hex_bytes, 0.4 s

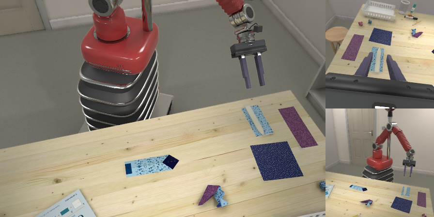R 362 830 819, 19 61 -77, -97 0 -24, 46. Camera 969, 0 77 64, 100 0 0

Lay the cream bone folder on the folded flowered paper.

done
